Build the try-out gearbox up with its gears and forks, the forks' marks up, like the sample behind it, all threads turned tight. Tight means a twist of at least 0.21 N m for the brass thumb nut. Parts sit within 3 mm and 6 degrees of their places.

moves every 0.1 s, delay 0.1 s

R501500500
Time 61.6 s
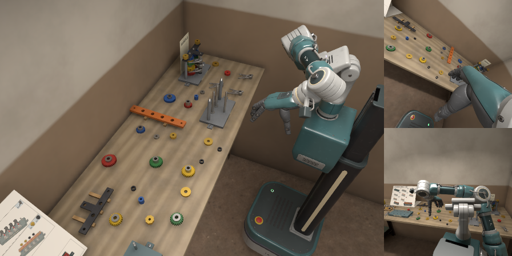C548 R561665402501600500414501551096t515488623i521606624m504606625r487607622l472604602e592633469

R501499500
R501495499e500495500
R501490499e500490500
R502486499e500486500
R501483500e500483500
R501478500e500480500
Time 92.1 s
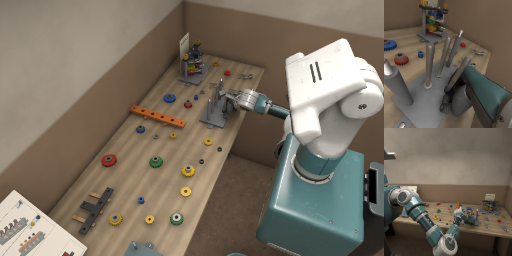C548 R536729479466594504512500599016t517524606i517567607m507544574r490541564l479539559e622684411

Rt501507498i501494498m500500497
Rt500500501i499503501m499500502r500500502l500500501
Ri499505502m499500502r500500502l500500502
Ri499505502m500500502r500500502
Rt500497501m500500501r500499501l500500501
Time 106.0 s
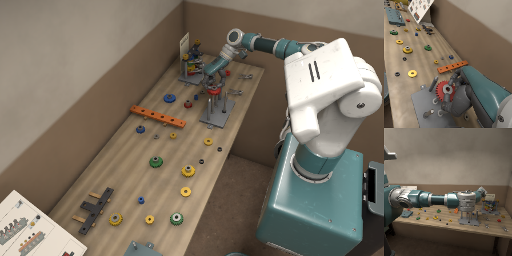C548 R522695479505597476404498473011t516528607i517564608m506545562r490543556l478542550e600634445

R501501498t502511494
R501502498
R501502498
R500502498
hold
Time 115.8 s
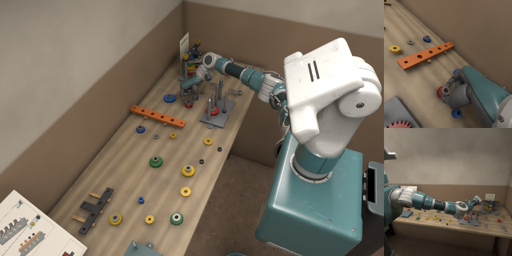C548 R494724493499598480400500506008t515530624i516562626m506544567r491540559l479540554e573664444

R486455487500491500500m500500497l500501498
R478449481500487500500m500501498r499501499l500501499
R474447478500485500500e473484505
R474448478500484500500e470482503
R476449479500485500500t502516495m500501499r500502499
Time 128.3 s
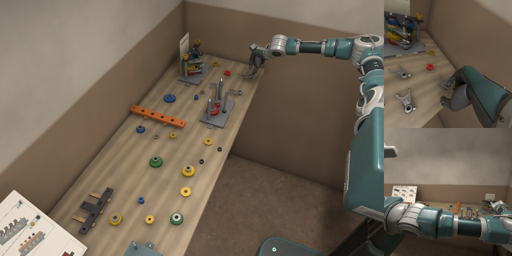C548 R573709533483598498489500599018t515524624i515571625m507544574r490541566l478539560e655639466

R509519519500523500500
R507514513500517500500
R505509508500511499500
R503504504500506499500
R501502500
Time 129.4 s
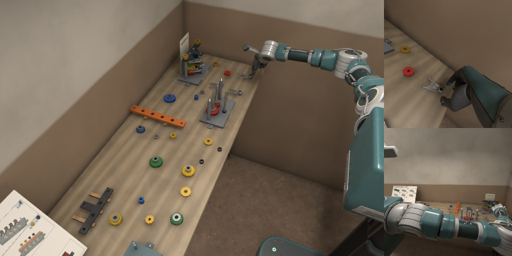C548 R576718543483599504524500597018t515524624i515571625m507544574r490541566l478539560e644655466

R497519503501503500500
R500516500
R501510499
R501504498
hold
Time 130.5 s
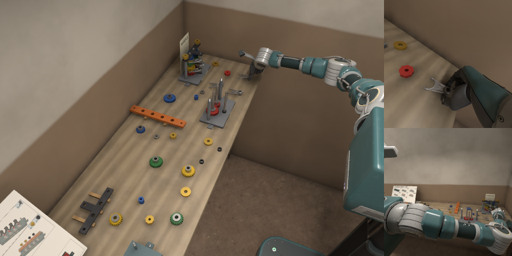C548 R574728545483598505529500596014t515527624i515568625m507544574r490541566l478539560e638662465

Rt500503500i500497500
Rt500503500i500496500
Rt500503500
Rt500501500i500496500
Rt500502499i500498499
Rt500506498i501494498m500500498r500500498l501500498
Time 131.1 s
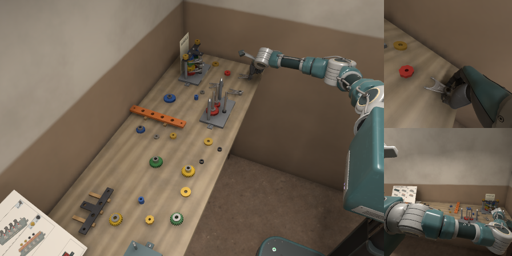C548 R574728545483598505529500596009t515530624i515565625m507544574r490541566l478539560e638662465

Rt501511497i502490497m500500497r500500497
Rm500500497l501500497
Rm500500497r500500497
Rt500505499i500495499m500500497r500500497l501500498
Rm500500497r500500497l500500498
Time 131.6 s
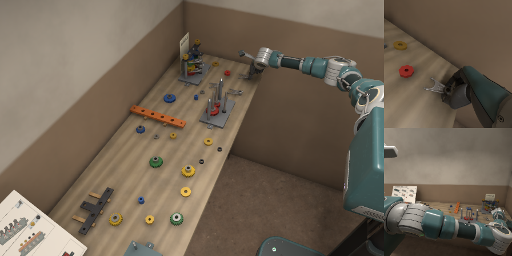C548 R574728545483598505529500596007t515532624i516564625m507544571r490540563l479539557e638662465

Rt501505499m500500497r500500497l500500498
R501497499m500500497l500500498
R501487499e500493502
R501473498t501507499m500500498r499501498l500501499
R501459498t501508498i501493498l500501499
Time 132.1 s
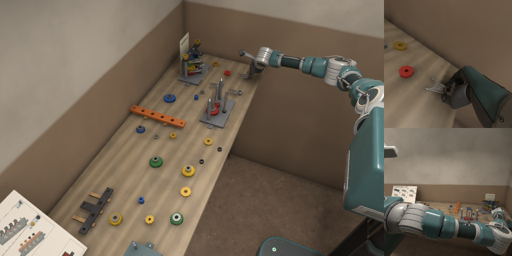C548 R574726546483598505529500596008t515531624i515564625m507544566r490540559l479539554e639661466

R500451496
R496449490500499501500t501509498i502491498m500501499r500501499l500501499
R491452481500498502500t501510497i502490497m500501498l500501499
R482462466501495503500t501511497i502488497r500501499l500501499
R475474454501493504500t501513496i501487496r500501499
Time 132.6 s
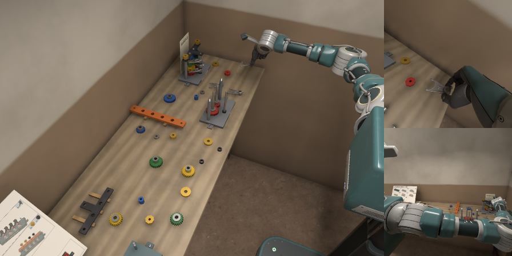C548 R573703542482598505528500596007t515532624i516564625m507545564r490542557l478541552e644651467

R471483446501492505500t501514495i502485495
R470486444500492505500r500501499
R469486444500492506500
R469487445500492506500e495501501
R469487445500492505500
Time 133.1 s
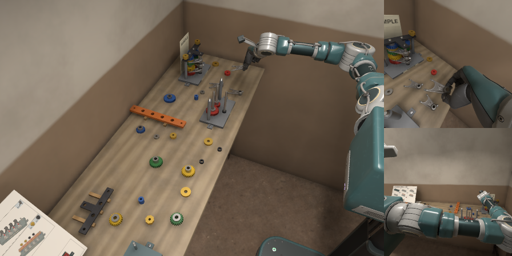C548 R557693516473596504515500599007t515532624i516563625m507545563r490543556l478542551e648647467

R469487445500492505500
R471487446500493505500
R473489450500493505500
R477493458500494504500
R482499467500495503500
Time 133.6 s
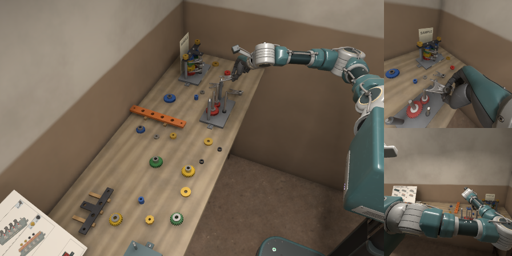C548 R541686488464593501502500600007t515532624i516563625m507545563r490543556l478542551e641653468

R489504479500497502500
R495507490
R499506496499499501500
R500505498
R501503499
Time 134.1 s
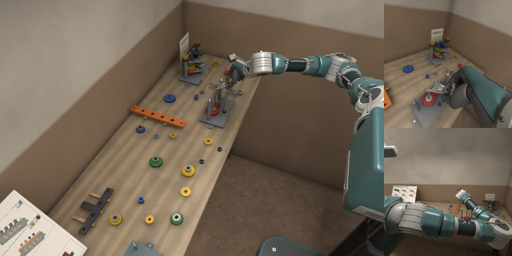C548 R536688479461592499497500600007t515532624i516563625m507545563r490543556l478542551e637658467

R501503499
hold
R501501498
R501501498
hold
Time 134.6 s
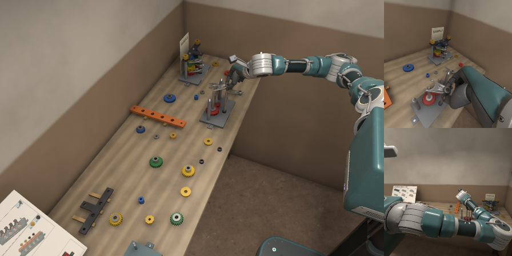C548 R536690479461592498497501600007t515532624i516563625m507545563r490543556l478542551e637658467

hold
R500499499
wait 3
R500500498501501501500
R500501498501502502500
R500502498501502503500t503514496i502486496l500500499
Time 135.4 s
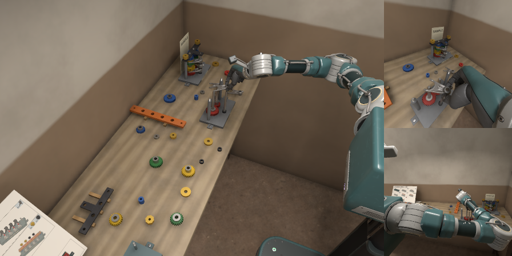C548 R536690479460592499497500600007t515532624i516563625m507545563r490543556l478542551e637658467

R500502498501502503500
R501502498500502503500
R500502498500501503500
R500502499501501502500
R500503498
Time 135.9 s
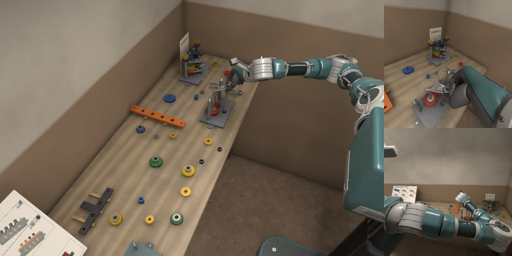C548 R535692479456590501501499600007t516533624i516563625m507545563r490543556l478542551e638659466

R501503498
R501502499
R501502499
R500502499
R500503498
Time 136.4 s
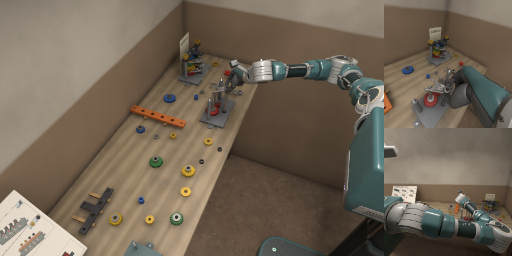C548 R535694479455589502501499600007t516533624i516563625m507545563r490543556l478542550e639660466

R500503498t500514496e501497501
hold
hold
hold
R501509499
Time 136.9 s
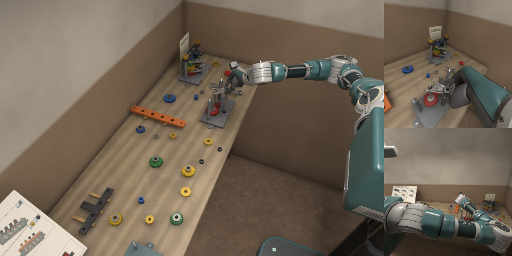C548 R535695479455589502501499600007t515533624i515564625m507545563r490543556l478542550e638659466

R501521499
R501532499
R500536499
R500538499500500500500
R500536499
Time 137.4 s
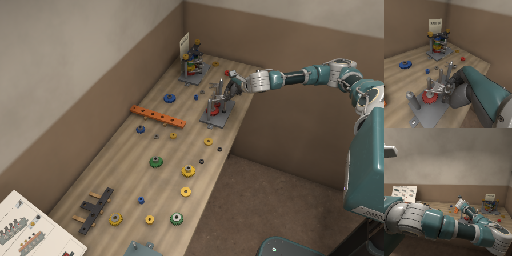C548 R535707479455589501501499600007t515533624i515563625m507545563r490543556l478542550e639663465

R500528499
R500519499500499500500
R500509499500495500500t503514495
R501502499500492500500
R501499499500498500500
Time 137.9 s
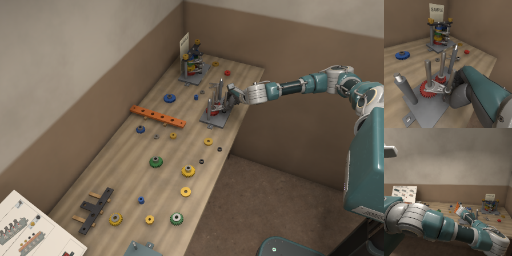C548 R535720479455590500498499600007t514532624i515563625m507545563r490543556l478542550e640668463

R500500498500507500500
R499500498500511500500e490508498
R500500498500510500500
R500500499500503500500
R500500499500494500500
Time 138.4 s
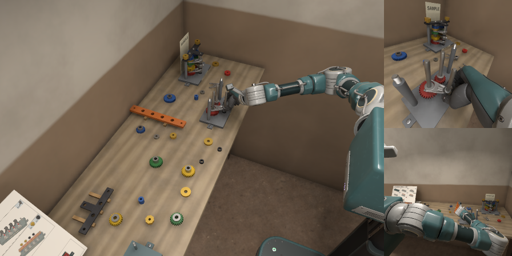C548 R535721479456590503506499600007t515533624i516563625m507545563r490543556l478542550e637669462

R501500500500489500500
R501500499500489500500
R500500499500498500500
R500500498500507501500
R499500498500511501500
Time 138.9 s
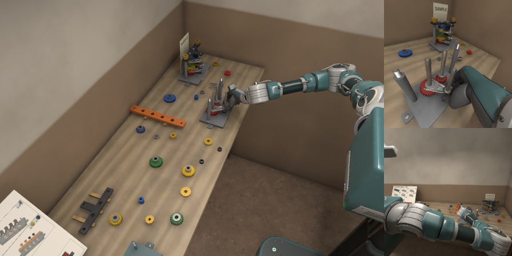C548 R536721479456590498495500600007t516532624i515563625m507545563r490543556l478542550e640667463

R500500498500510500500
R500500499500502500500
R500500499501495500500
R501500499501494500500
R500502499t503510497i502489496
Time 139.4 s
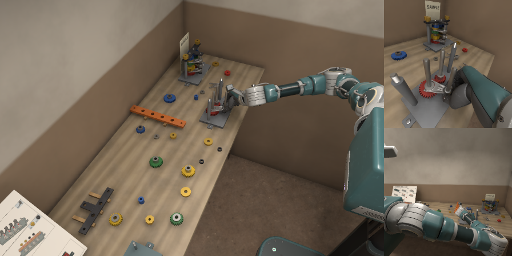C548 R535722479455589502503500600007t515532624i515563625m507545563r490543556l478542550e638670462

Rt500504499i500496499
Rt499500500i500501500
Rt499499500i500501500
Rt500498500i500502500
Rt500498500i500502500
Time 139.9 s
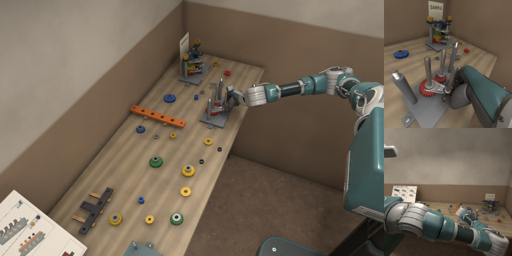C548 R535722479455589501501499600010t514530624i515565625m507545563r490543556l478542550e639669462

Rt500494500i500505500m500499502r500499501l500499501
Rm500499505r500499502l501497503
Rt501496500m500498507r500498506l500499504
Rt501498500m499499507r500499504l501499503
Rm499500506l501500505
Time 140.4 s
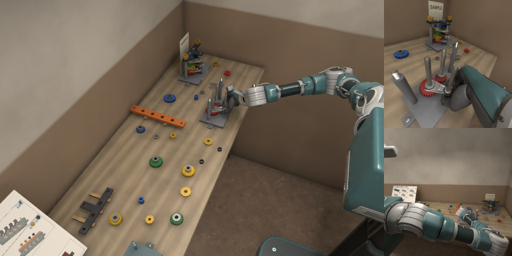C548 R535722479455589501501499600017t515524624i515570625m507543569r490541560l478540554e639669462

Rm500500502r500498503
Rm500500502r500498503l501500504
Rr500499503l500500502
Rm500501502
R501497499r500501501
R501486499r500501501
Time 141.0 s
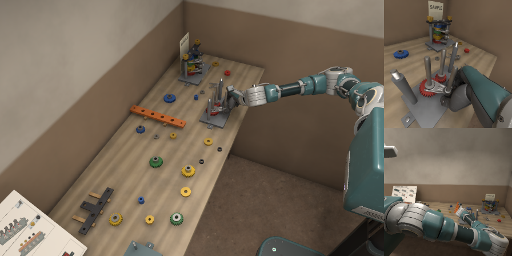C548 R535723479455589501501499600018t515524624i515571625m506543574r490539564l478539559e639669462

R501473499r500501501
R500461498r500500501
R500455498e501481508
R501459499
R501470499
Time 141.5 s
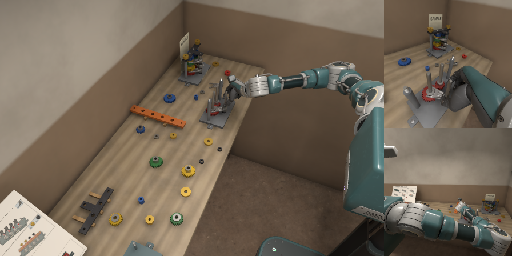C548 R535708479455589501501499600018t515524624i515571625m506544574r490540566l478539559e639664464

R501484498
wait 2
R500499499
hold
Rt500496501i499505501
Rt500485502i499516502
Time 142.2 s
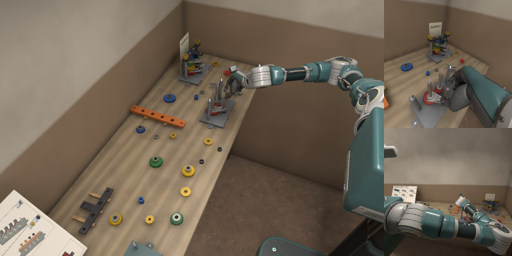C548 R535700479455589501501499600018t515524624i515571625m506544574r490540566l478539559e639661466

Rt500475501i499526500
Rt500473499i500525498
Rt500478497i501518497
hold
hold
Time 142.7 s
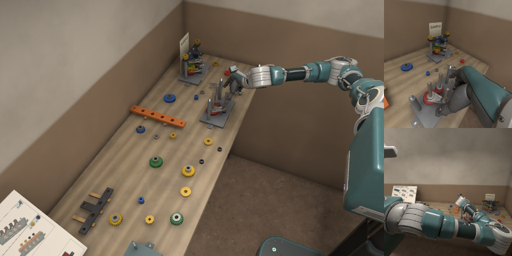C548 R535700479455589501501499600065t515493624i515602625m506544574r490540566l478539559e639661466

Ri500502499
R500497498t500502501i500497501
R500486498t500508501i500492501
R499473495500498500500t500512501i500488500
R496464483500493499500t500513501i500489497
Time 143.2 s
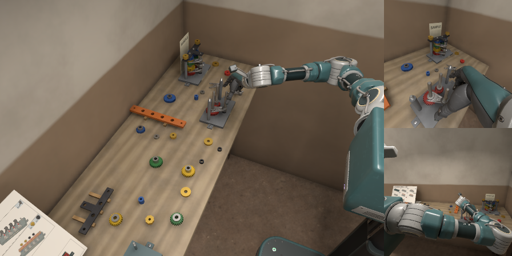C548 R535698479455589501501499600066t515490624i515599626m506544574r490540566l478539559e639660466

R491465468500487498500i500490490
R484483453500481498500i500489483
R480504443501476497500t500501497i501490486e485510498
R479517438501474497500t500505493i501490492e484514496
R480520438501474497500t500510485i501490498
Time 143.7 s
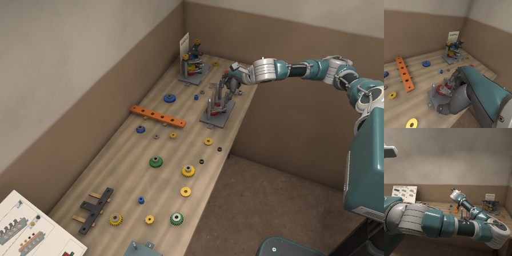C548 R529688460460591490475500597042t515504625i516578610m506544574r490540566l478539559e633661466

R480521438501474498500t501510484i501495500
R479521438501474498500t501509488i501495500
R479523439502474498500t501510495
R480525441502475498500t501510499e474518488
R484533450502479498500t500500499i500497499m500500499
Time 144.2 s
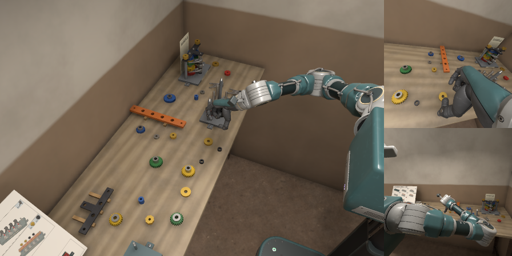C548 R519699428473593476433500574022t516519607i517568608m506544574r490540566l478539559e620672461

R488541462501484499500t500497500i499500500m500499500
R493544477500490499500t500501500
R497540489500495500500t500502500i500501500
R500528496t501505500
R501518498t500502499i500498499m500501499
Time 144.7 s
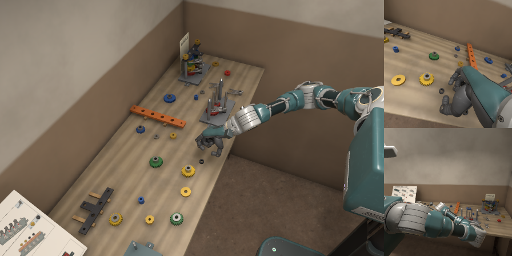C548 R513719411482594471416501555017t517523607i517567608m506543574r490540566l478539559e614682454

R500509499t500504498i501495498m500500498r500501498l501500498
R500504499t500499500i500500501m500501500r500501500l501500500
R500502499t500503500i500498500m500500499r500500499
Rt500500501i499503501m500500501r500500501l500500501
hold
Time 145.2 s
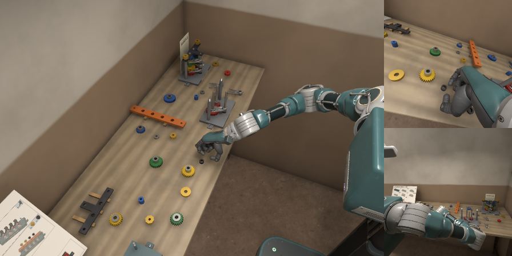C548 R513724411481594471416500555013t517526606i518565607m506544573r490541565l479539559e615684453

hold
R493508499
R486517498501501500500e489505494
R487518498e490505494
R494513498
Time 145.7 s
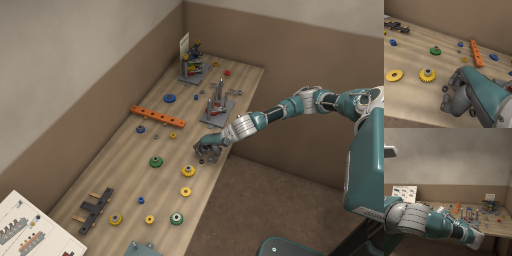C548 R510728411481594471417500555013t517527606i517567608m506543574r490541566l479539559e613685452

R500507499
R501502499
R500500499
hold
hold
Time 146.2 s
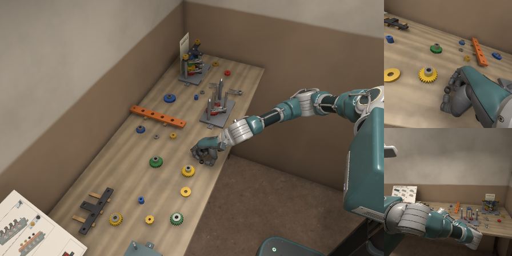C548 R509732410481594472417500555013t517527606i517567608m506543574r490541566l479539559e612686450

hold
R501500499
R501503499
R500505499500499500500
R500505499
R501499499500500500500
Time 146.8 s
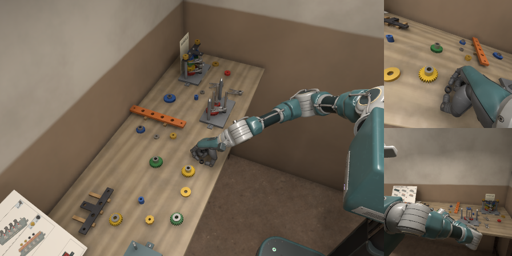C548 R509733410481594471416500555013t517527606i517567608m506543574r490541566l479539559e612687450

R501499499
hold
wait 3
Rt500502500i500498500
Rt500505500i500495500
hold
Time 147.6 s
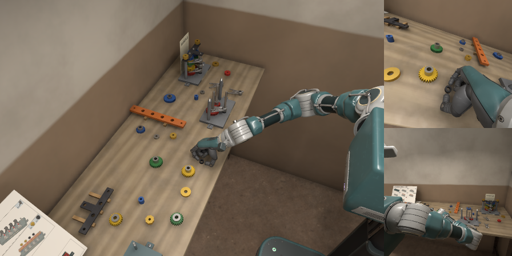C548 R509733410481594471416500555013t517527606i517567608m506543574r490541566l479539559e612687450

Ri500495500
Ri500495500
Rt500498500i500499500
R500500499t500501499i500498498m500500499r500500499l500500499
Rt501504498i501496497m500500497r500500497l500500497
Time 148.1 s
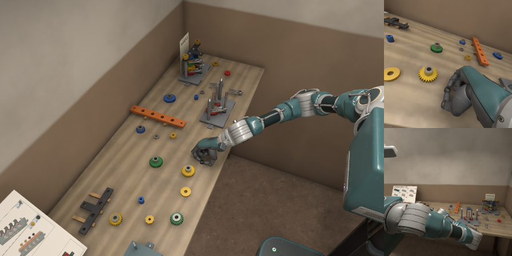C548 R509733410481594471416500555007t517530607i518561608m506543574r490541566l479539559e612686450

Rt501506497i501495497
Rt501506498i501493498m500500497r500500497l501500497
Rt500506498m500500497r500500497l501501498
Rm500500497l501501498
Rt500507497m500500497r500500497l500500498
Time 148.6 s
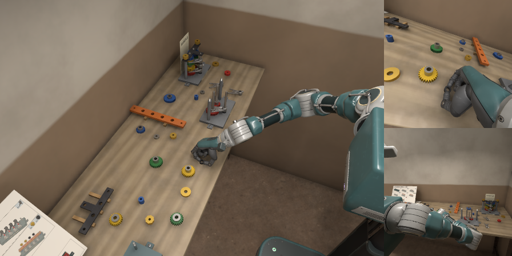C548 R509733411481594471416500555005t518531606i518561608m507543570r490540562l479540555e612687450

Rm500500497l500500498
Rm500500497r499501497l500500498
hold
Rm500501497l500501498
R500501499
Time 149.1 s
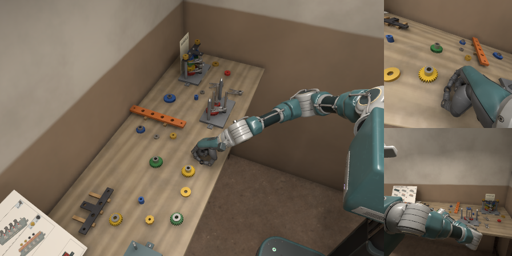C548 R509733411481594471416500555005t518532606i518561608m507543565r490541558l479540552e612687450

Rr500501499l500501499
hold
hold
R501488499
R501474500
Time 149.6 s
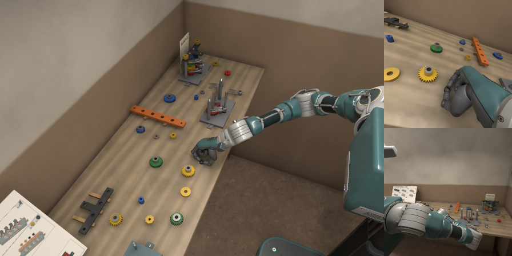C548 R509733411481594471416500555006t518532606i518561608m507544563r490542557l478542551e612687450

R503459504500503500500
R507452512500507500500
R513456527500513500500e508480516
R518465542500520500500
R522473551500525500500
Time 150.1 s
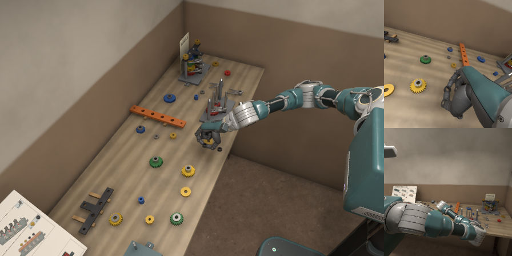C548 R512712419477594474425500566005t518532606i518561608m507544563r490542557l478542551e613680455

R524476553499526500500
R524478554500527500500
R524478555500527499500e518482511
R524478555500527499500e516480511
R523477555500527500500e514482509
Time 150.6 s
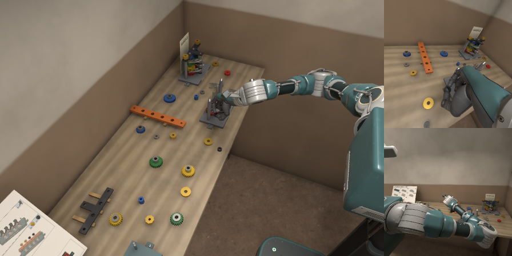C548 R524700449468594487464501593005t518532606i518561608m507544563r490542557l478542551e623672462

R522479552500526500500e511485507
R521481549500524500500
R518488542501521500500t499506497i502492496m500501500r500501499
R515496533501517499500
R509504518500510499500
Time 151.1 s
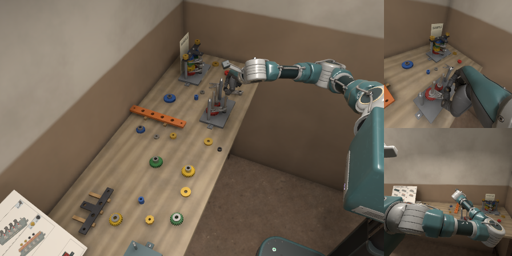C548 R534692475465594502506500600006t518532606i518561608m507545563r490543556l478542551e629664465

R504508507500504500500
R501507500
R500505499
R500503498
R501503498
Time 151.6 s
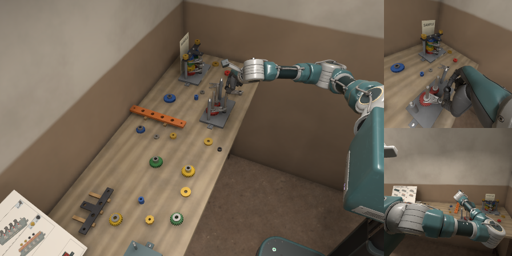C548 R536695479466594504512501599006t517532606i519561608m507545563r490543556l478542551e630665465

R501502498
R500502498
hold
hold
R501500499
